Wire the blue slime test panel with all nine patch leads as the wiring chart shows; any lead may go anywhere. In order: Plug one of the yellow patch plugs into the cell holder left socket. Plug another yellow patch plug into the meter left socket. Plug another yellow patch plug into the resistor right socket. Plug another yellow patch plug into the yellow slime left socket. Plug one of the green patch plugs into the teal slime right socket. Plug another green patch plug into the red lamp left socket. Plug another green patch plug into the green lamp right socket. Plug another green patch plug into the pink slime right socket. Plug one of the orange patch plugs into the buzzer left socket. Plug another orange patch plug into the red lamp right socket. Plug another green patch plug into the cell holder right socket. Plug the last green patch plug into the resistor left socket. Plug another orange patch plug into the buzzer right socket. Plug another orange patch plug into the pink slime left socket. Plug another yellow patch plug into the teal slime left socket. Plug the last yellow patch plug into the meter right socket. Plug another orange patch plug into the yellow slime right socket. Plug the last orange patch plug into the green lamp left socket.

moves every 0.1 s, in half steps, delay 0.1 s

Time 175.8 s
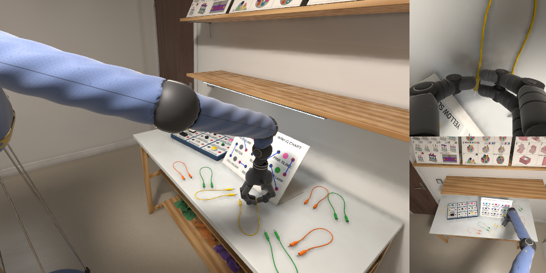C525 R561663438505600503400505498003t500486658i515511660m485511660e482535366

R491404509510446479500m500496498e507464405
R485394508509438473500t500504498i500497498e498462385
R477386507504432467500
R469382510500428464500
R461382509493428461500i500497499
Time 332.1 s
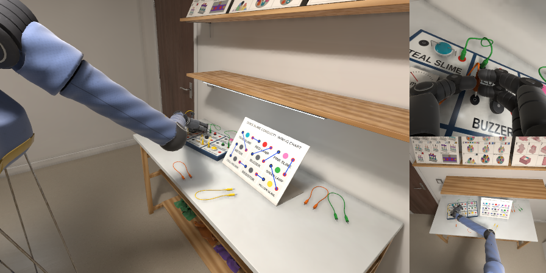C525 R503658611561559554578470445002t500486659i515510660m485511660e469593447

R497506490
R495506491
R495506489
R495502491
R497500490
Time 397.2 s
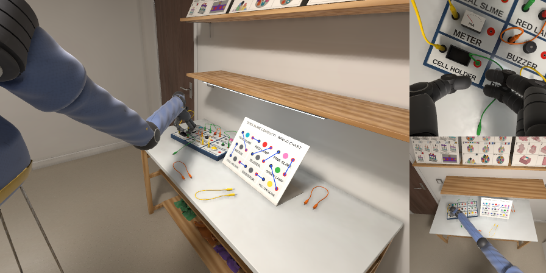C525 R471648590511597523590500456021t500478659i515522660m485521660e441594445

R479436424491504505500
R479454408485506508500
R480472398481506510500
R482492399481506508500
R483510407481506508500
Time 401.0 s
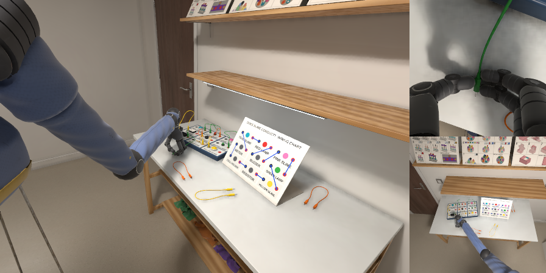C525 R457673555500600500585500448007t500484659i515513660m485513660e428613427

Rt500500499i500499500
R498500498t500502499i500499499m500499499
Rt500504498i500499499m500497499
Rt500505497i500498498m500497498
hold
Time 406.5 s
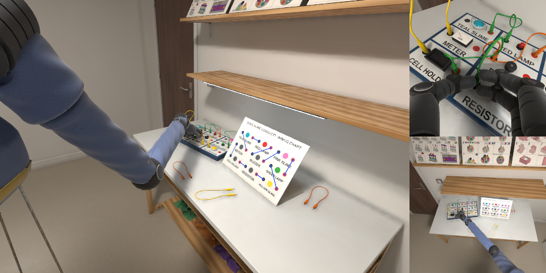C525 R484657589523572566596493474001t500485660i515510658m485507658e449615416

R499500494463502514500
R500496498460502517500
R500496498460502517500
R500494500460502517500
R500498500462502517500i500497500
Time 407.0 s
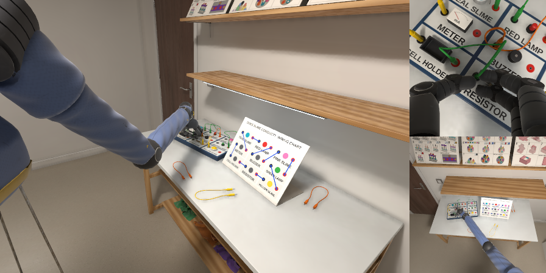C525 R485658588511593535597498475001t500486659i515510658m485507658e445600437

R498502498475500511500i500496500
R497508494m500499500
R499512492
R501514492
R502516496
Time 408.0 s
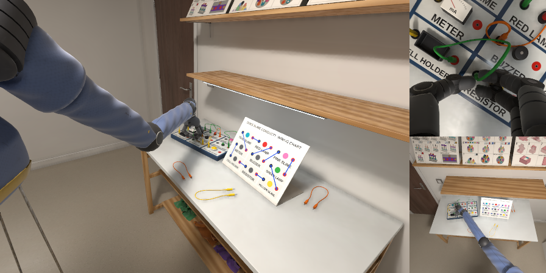C525 R485660588506597525597500475000t500485659i515510657m485506658e445592445

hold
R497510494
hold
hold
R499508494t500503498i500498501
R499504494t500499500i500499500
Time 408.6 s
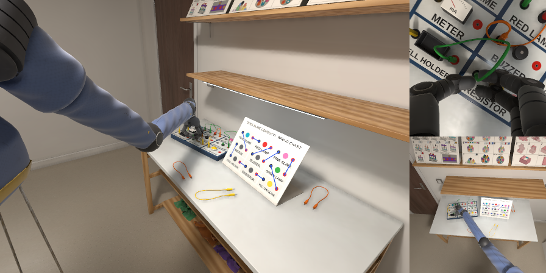C525 R485660588506597525597500475000t500485659i515510657m485506658e445593445

R498500496t500498500i500501500m500502500
R498498496t500497500i500503500m500503500
R498496496t500496500i500505501m500505500
R498492496t500493500i500510502m500511501
R497488492t500495500i500513504m500511502
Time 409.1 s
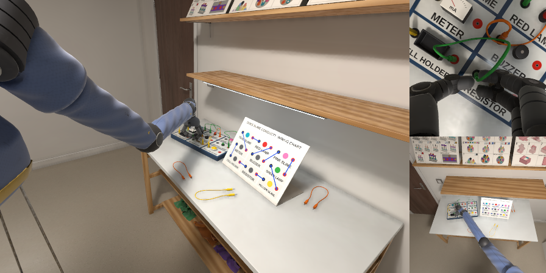C525 R485660588506597525597500475007t500481659i515512656m485510658e445593445

R496482486i500507503m500509502
R493470479m500505501
R492456471
R493442457504502498500
R499432440505504493500
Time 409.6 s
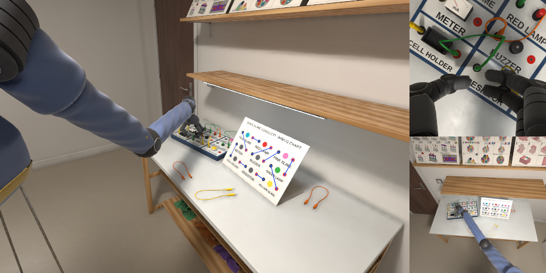C525 R483653582506596526597500475021t500477659i515521660m485520660e442601438

R511428422510506487500
R521432409516506484500
R536450397516508484500
R552468393514510486500
R564486394511510493500
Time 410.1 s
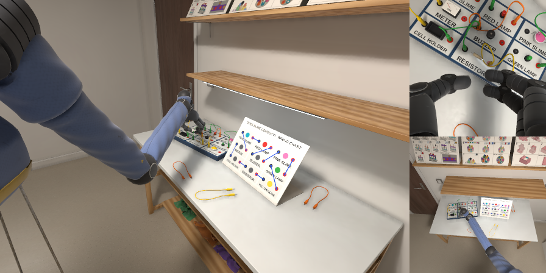C525 R490637560520591537595492468021t500477659i515521660m485521660e445619412

R572496395506508497500
R576500396502508502500
R578504398500510502500
R580506398500510502500
R582506395498508502500
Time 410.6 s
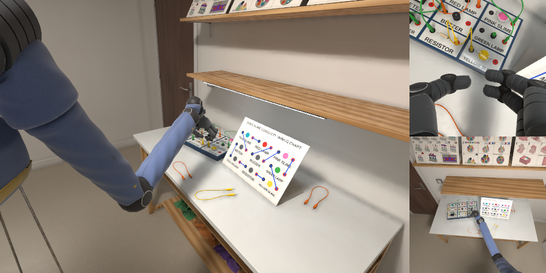C525 R509637532523589540592494461021t500477659i515521660m485521660e440627396

R580504398498508504500
R580504398500510504500e483508492
R580504398500510502500
R580506396498510502500
R580504396498510504500
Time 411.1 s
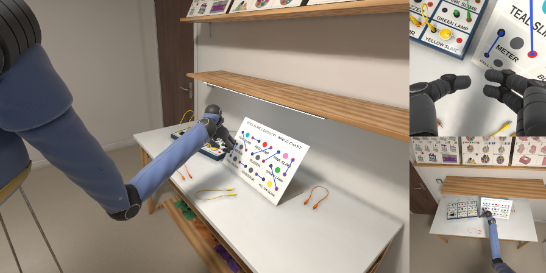C525 R529639507522589539589497455021t500477659i515521660m485521660e433630394

R580504398498508504500
R579504400500508502500
R580504398500510502500
R580502396498510502500
R580502396498510502500e538488514
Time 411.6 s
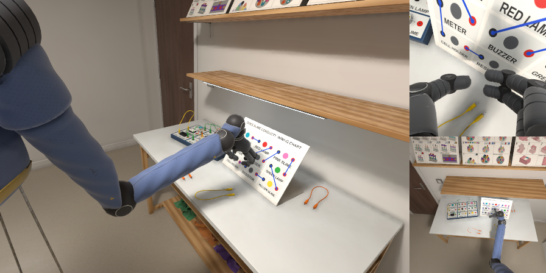C525 R552642477521590538585502448021t500477659i515521660m485521660e430628400

R582502397498510502500e544486515
R582502397498508502500e552486510
R580504398498508504500
R580502398500510504500
R580502396500510502500
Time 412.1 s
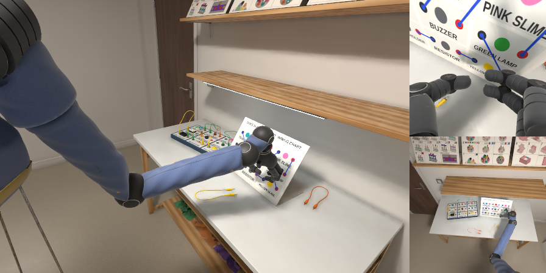C525 R574644450521591537581505441021t500477659i515521660m485521660e441623406

R578502398498508502500
R579502400498508502500
R579504406497510504500
R576506428493510505500
R573510455489508507500
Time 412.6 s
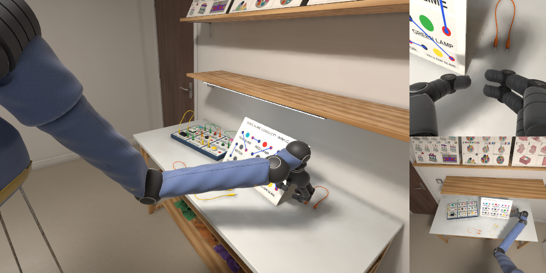C525 R595647424520592535576508435021t500477659i515521660m485521660e460619400

R569514490481506510500
R567518518477504513500
R565524537474504515500
R562524543474504515500
R553520542476502515500
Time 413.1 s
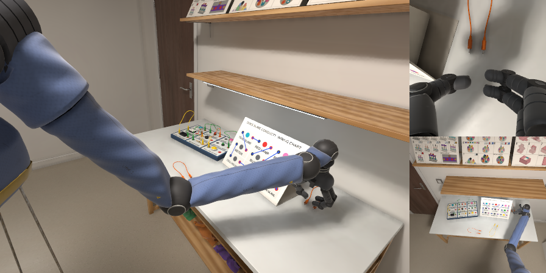C525 R614653425509598515572504430021t500477659i515521660m485521660e487611383

R544516535479502513500
R531508524485502508500
R518504516492502503500
R507500507498500500500
hold
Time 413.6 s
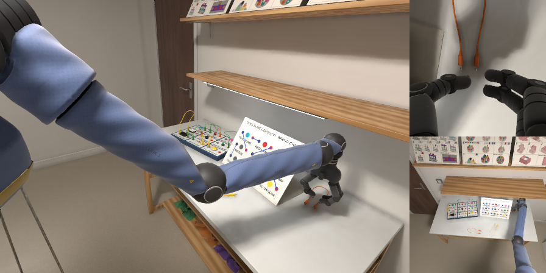C525 R623658432500600500570500429021t500477659i515521660m485521660e502599382

hold
hold
hold
hold
R491512495
R483530490
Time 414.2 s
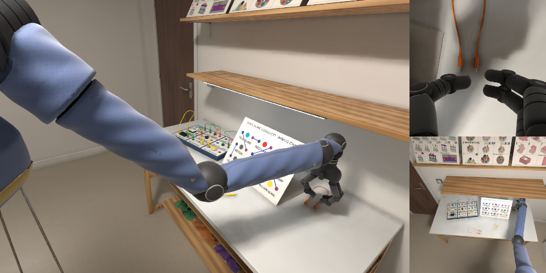C525 R624658432500600500571500429021t500477659i515521660m485521660e502599382

R478548486
R480552486
R485544490
R493526495
R498508496
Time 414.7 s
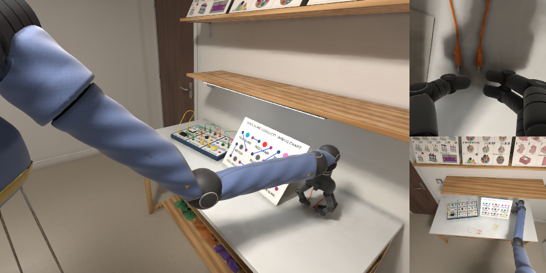C525 R620670430500600500571500429021t500477659i515521660m485521660e499603380

hold
hold
hold
R498498498
R500502498502498500500
R500504498
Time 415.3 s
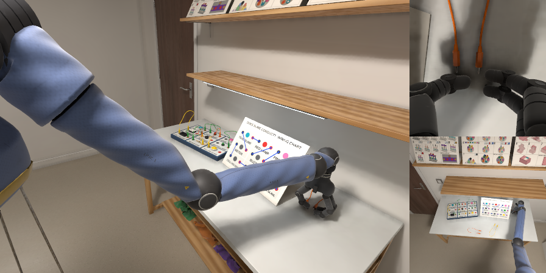C525 R619672430500600500571500429021t500477659i515521660m485521660e498603379

R498504498
R498504496
R498506496e520484498
R498496498e512490503
hold
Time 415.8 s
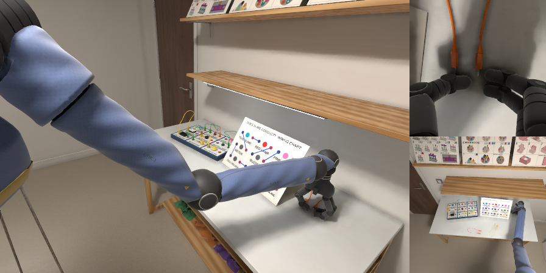C525 R620673430500600500571500430021t500477658i515521660m485520660e499603379

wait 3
Rt500501500
hold
hold
R498494498498500500500
R502494502
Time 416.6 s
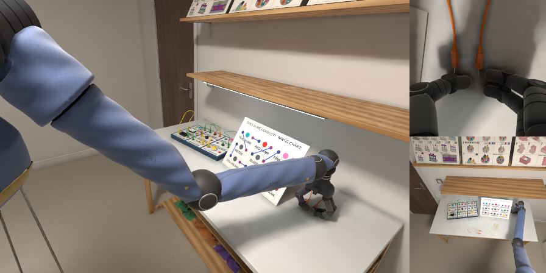C525 R620673430500600500571500430020t500478659i515521660m485520660e499603379

R507494507
R512494513t500499500
R512496513
R512496513
R512496515
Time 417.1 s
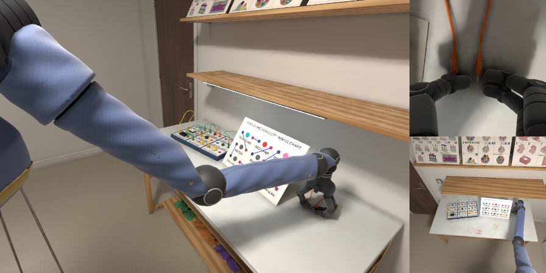C525 R623673432500600499571500430021t500478659i515521660m485520660e503599381

R512494515
R512496513
R514494512
R512494513
R507496509
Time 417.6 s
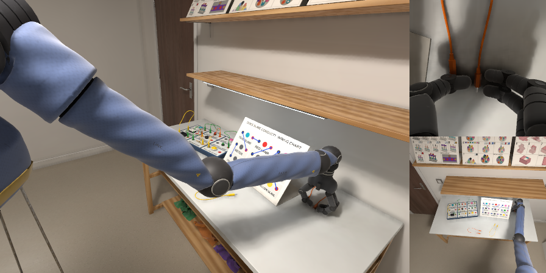C525 R627673437500600499571500430021t500477659i515521660m485520660e508593384

R502498502
hold
Rt500501500
hold
hold
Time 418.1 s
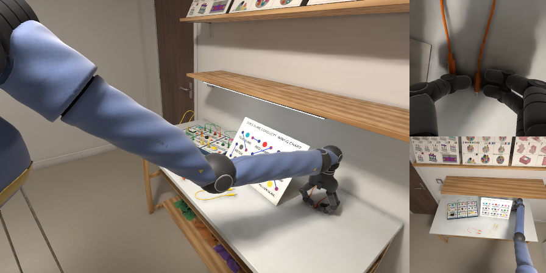C525 R628673437500600500571500430021t500478659i515521660m485520660e508592384

Rt500501500
Rt500505500i500496500m500496500
hold
Ri500496500m500496500
Rt500503500i500496500m500495500
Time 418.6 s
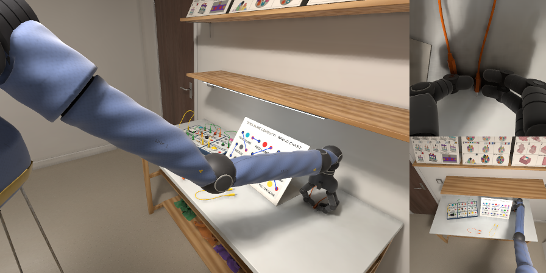C525 R627673437500600500571500430013t500482658i515517660m485517660e508592384

Rt500503500i500496500
Rt500503500i500496500m500496500
Rt500503500i500496500m500495500
Rt500503500i500496500
R498498498t500498500i500495500m500501500
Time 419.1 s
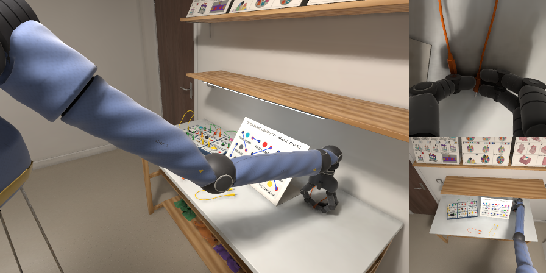C525 R628673437500600500571500430005t500485659i515513660m485512660e508592384

Rt500501499i500500499m500499499
Rt500503498i500498498m500497498
Ri500499499
Rm500497499
hold
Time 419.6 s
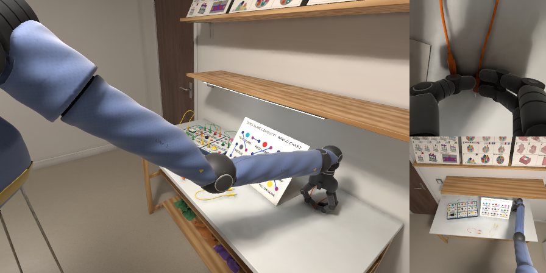C525 R628673437500600500571500430004t500485658i515512660m485512660e509592384

hold
R496490498
R496482498500502500500
R491470493502504496500
R484460484501506490500t500503499i500498499m500497499
R470450469500510484500
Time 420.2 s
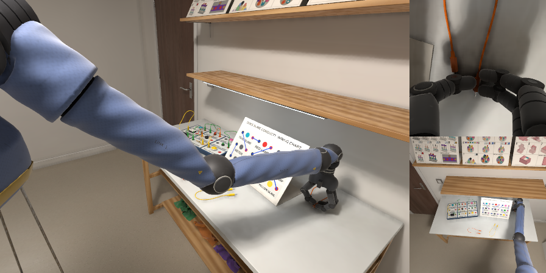C525 R627671437501600500570499429003t500486658i515511660m485511660e507594384

R461442460501514478500t500504498i500497499
R452442451503518473500t500505498m500496499
R447444444504522469500
R444444440506522467500i500496498m500496498
R441442441508522465500t500505497
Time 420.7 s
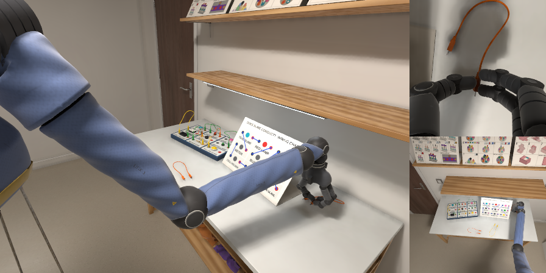C525 R616655425526597501556486418002t500486659i515511660m485511660e482619364

R439436443508524465500
R439426449510524465500
R445410460512524466500
R449398480513522472500
R458388499514518478500
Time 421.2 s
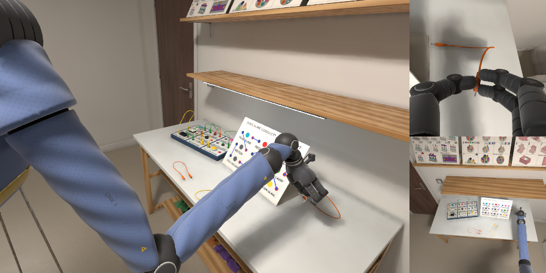C525 R601635412555583500531480407002t500486659i515511660m485511660e473624329

R463380512514516482500e546466446
R466376520514516484500e560458461
R469370524514516486500e573450471
R467372524514516486500e573448485
R463374529512514486500e570448496
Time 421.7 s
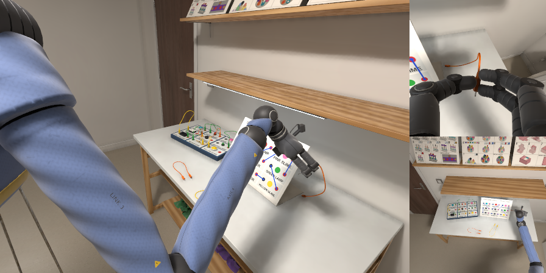C525 R593603416568573501513489402002t500486659i515511660m485511660e490611316

R460378535513510488500e569446506
R459394541511508491500e563452519
R455412544509504495500e550464530
R453436548506500497500e535480540
R452456554504496500500e520494550
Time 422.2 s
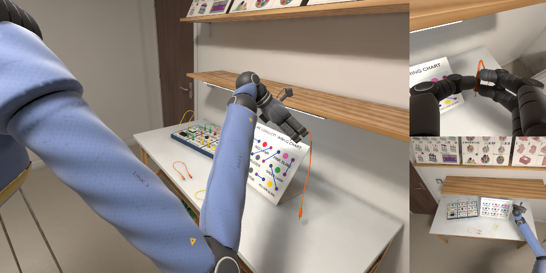C525 R582576427574567503505498400002t500486659i515511660m485511660e505599319

R451476560502490504500e505508556
R447490563499486506500e493518561
R442496569499484506500e486524568
R435498578499484506500e483528577
R428498587499480506500e478530585
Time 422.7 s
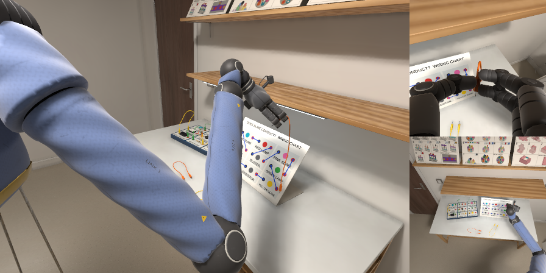C525 R568573445571569510516498401002t500486659i515511660m485511660e507601334

R423500594499478508500
R417500599499476508500
R414498603499476508500
R412498603501476506500
R409498600501474506500
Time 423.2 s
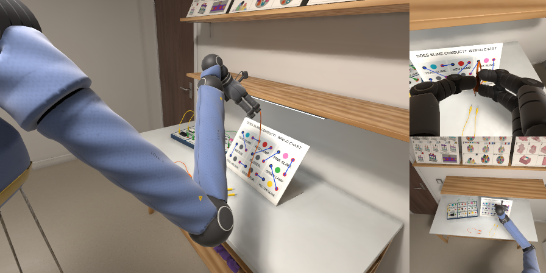C525 R547573472564574522535497406002t500486659i515511660m485511660e502605358

R407500596503474506500
R402498592502474504500
R400498589502472504500
R398498587502472504500e427532577
R393496583504474502500e426528571
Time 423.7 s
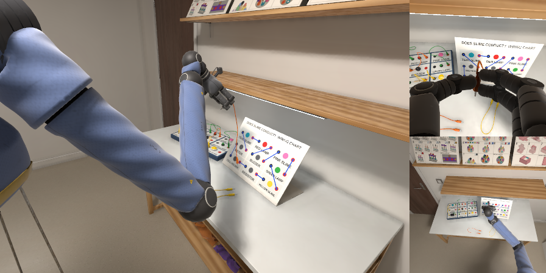C525 R522574498555576536556499417002t500486659i515511660m485511660e490610379

R391496580504474502500e431524565
R388496576506474501500e432524558
R386494572506474499500
R383496568506472499500
R381496567506472499500
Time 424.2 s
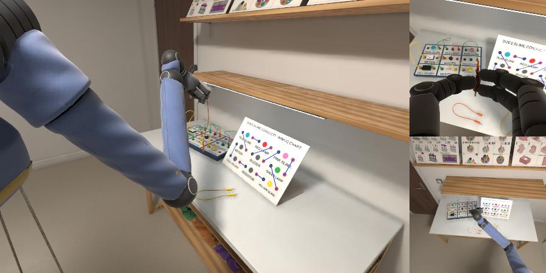C525 R493573520545574550573501432002t500486659i515511660m485511660e477613395

R381496565508474499500i500497499
R382494560508476497500
R390494555508476497500
R397494551508478497500
R409496545508480497500
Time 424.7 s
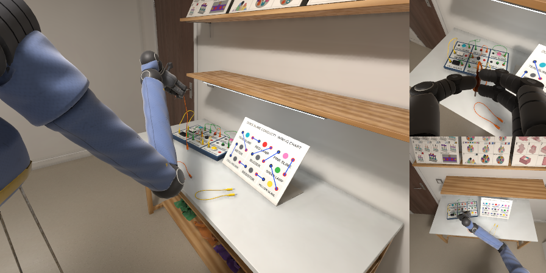C525 R463572538535570562586501450002t500486659i515511660m485511660e466614406

R418496540508482497500
R428508535506484497500
R437520532506488497500
R453540526506490499500
R466560522504490500500
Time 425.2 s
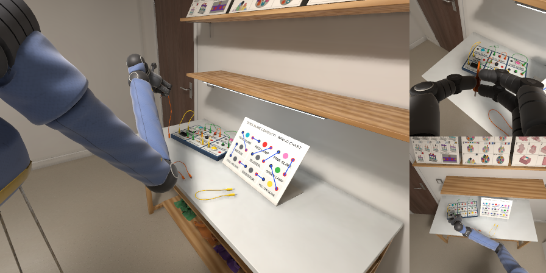C525 R445574548530566569592500461002t500486659i515511660m485511660e464613410

R485582522
R505594522504496500500
R531602524
R552600528502500500500
R573592534502504500500e496514470
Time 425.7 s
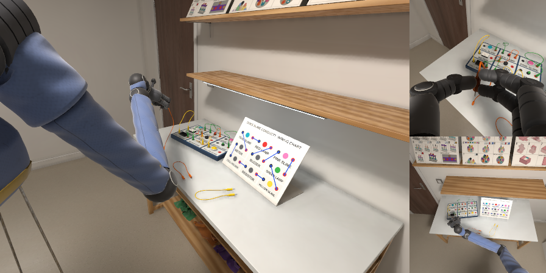C525 R445599556526564572594500465002t500486659i515511660m485511660e461619399

R585584538504508498500e512502480
R600574542504510498500e517494494
R604568546506512497500
R611560549506514497500
R611558551506514497500e517482524
